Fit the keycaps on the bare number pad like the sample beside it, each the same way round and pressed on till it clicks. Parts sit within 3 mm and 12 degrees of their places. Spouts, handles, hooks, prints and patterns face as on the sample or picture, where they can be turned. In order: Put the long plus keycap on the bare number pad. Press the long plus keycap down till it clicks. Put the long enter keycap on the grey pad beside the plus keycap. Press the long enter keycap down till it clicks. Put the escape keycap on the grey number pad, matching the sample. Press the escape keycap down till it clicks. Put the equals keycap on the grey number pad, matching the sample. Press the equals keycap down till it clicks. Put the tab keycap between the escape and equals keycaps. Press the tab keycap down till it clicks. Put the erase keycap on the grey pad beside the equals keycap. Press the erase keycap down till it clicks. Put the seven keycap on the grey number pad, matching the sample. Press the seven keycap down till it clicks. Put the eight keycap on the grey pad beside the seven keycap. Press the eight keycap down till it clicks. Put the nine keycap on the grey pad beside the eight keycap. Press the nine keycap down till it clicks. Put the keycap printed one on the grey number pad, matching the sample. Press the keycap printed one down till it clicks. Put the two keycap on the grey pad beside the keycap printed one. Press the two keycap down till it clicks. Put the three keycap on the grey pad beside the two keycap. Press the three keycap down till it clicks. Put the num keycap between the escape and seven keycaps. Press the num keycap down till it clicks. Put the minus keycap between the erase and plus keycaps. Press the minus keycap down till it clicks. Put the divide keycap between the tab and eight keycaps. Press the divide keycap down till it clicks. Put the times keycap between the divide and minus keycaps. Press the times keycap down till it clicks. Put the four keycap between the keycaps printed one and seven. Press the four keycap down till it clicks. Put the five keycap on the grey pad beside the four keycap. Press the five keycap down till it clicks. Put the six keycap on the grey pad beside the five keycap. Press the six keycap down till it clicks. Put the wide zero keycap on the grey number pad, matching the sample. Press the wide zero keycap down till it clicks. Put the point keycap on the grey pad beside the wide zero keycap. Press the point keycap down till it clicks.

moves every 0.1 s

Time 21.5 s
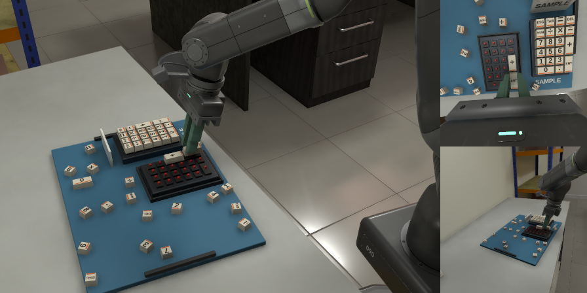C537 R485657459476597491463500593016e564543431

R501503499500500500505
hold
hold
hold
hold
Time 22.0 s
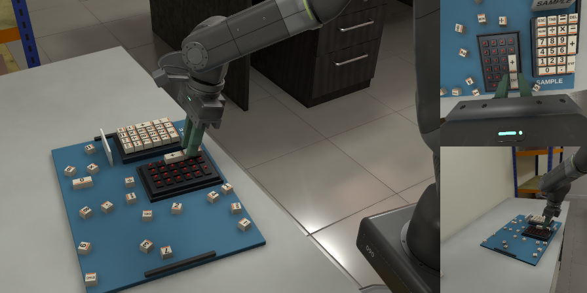C537 R485658459476597490463500593021e564544431

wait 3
R500496500
R500493499500500500486
R500494499
hold
hold
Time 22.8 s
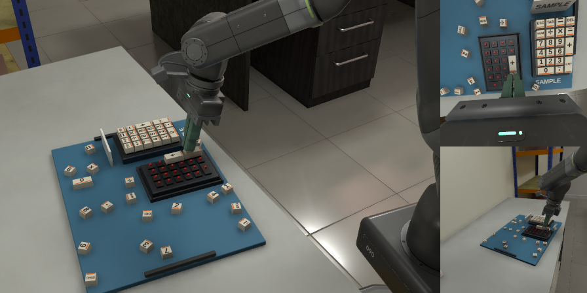C537 R484656459476597490463500593003e565543431

R501500500
R501502500
R501504499
R501508499
R500509499
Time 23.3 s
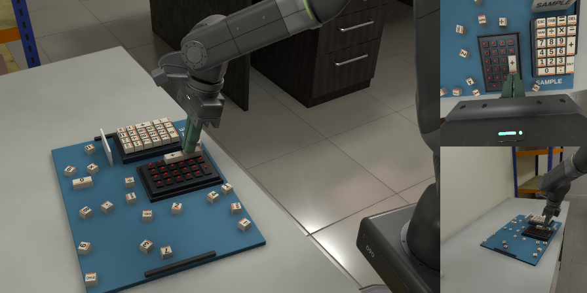C537 R484658459476597490463500593003e564544431

R500510499
hold
hold
hold
hold
